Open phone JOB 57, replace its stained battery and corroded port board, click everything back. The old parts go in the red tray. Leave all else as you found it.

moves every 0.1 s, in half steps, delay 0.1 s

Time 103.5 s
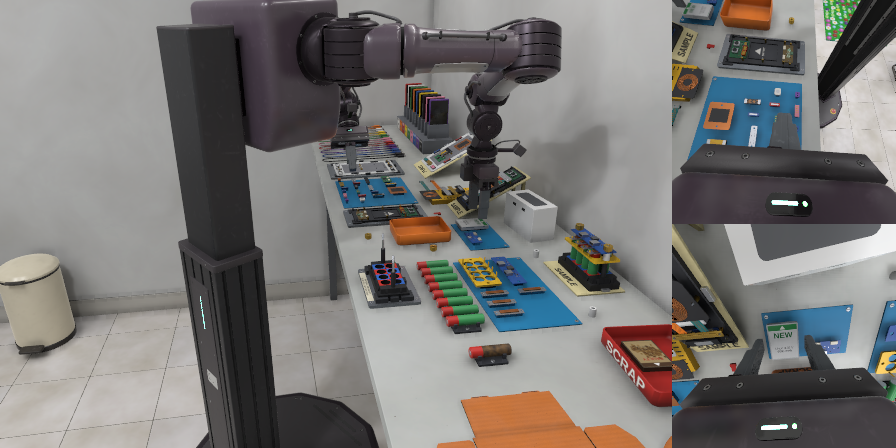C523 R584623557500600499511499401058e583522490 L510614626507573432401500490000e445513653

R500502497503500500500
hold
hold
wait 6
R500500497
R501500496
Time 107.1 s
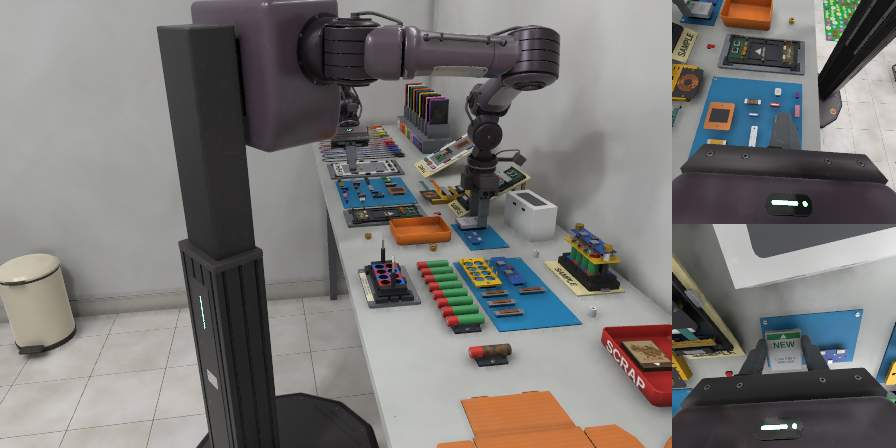C523 R584627557500600500511500401049e583524491 L510614626507573432401500490000e445513653

R466466514
R446470524
R428478531
R415488538
R404494542e493504568
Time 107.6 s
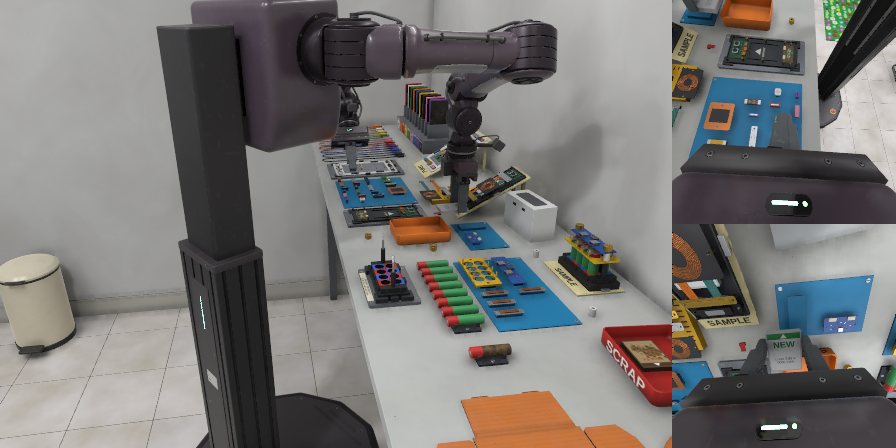C523 R568620565500600500511500401049e583524498 L510614626507573432401500490000e445513653

R399498546
R399498546
R404500542e477494586
R414502537e473486585
R428506531e473502568
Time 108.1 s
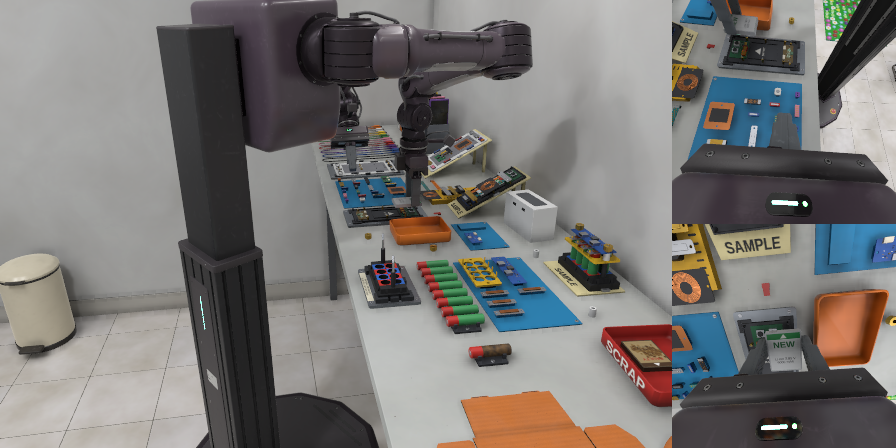C523 R542620577500600500511500401049e578523519 L510614626507573432401500490000e445513653

R446512521e479520544
R467514513e483516532
R484518505e489516517
R493516500e494514508
R498508499
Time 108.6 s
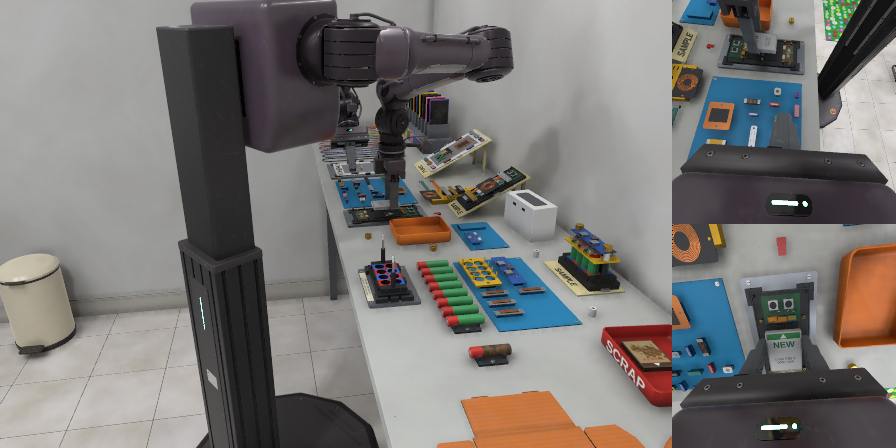C523 R533625581500600500511500401049e574527527 L510614626507573432401500490000e445513653

R500504497
R500500497
hold
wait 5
R500502497
R500506497
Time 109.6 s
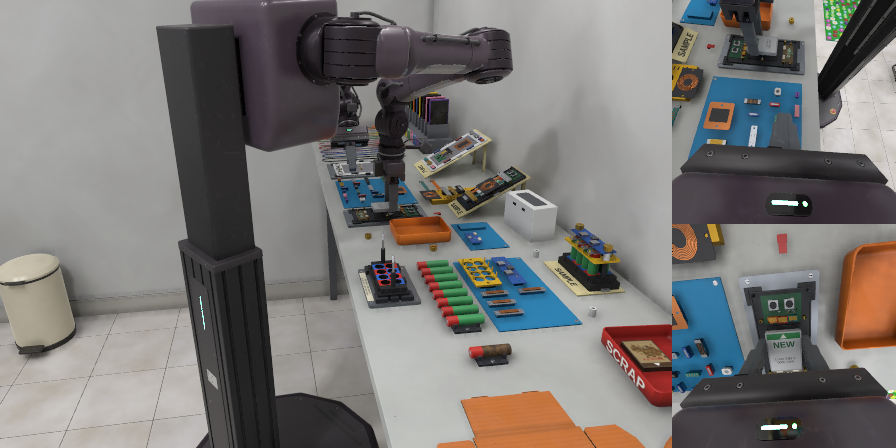C523 R533626581500600500511500401049e574528527 L510614626507573432401500490000e445513653

R500510497
R500512497
R500512497
R501510496
R501506496
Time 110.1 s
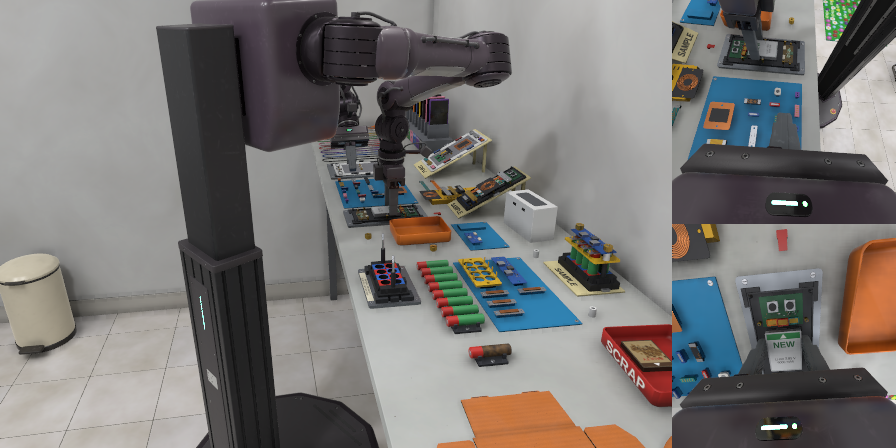C523 R533629582500600500511500401049e574529527 L510614626507573432401500490000e445513653

R500506497
hold
hold
hold
R501502496
R501500496
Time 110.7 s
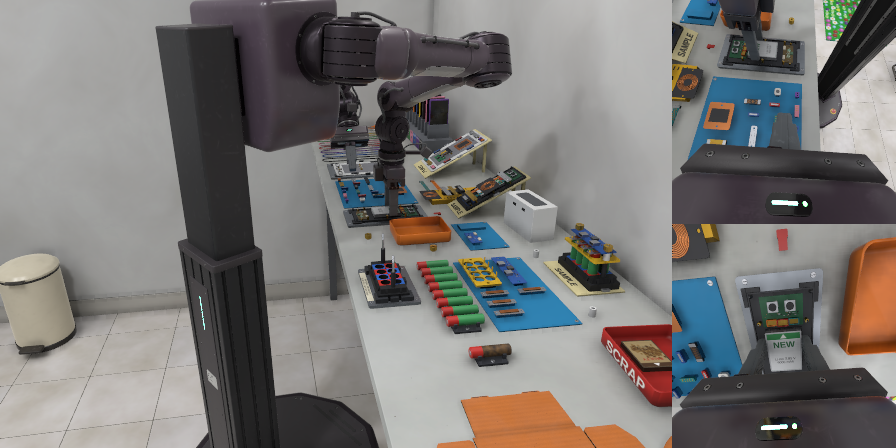C523 R533629582500600501511501401049e574529527 L510614626507573432401500490000e445513653

R501494496
R500488497
R500484497
R498484496
hold
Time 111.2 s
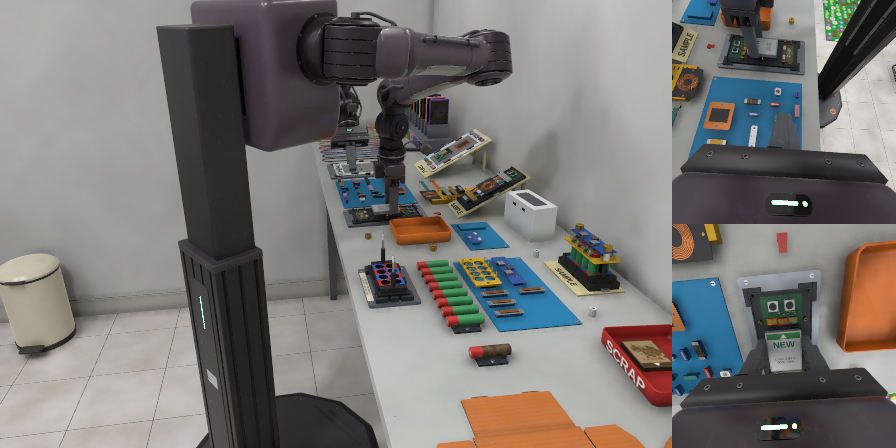C523 R533626581500600500511500401049e574528527 L510614626507573432401500490000e445513653

R500494497
hold
hold
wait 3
R500502497
R500506497
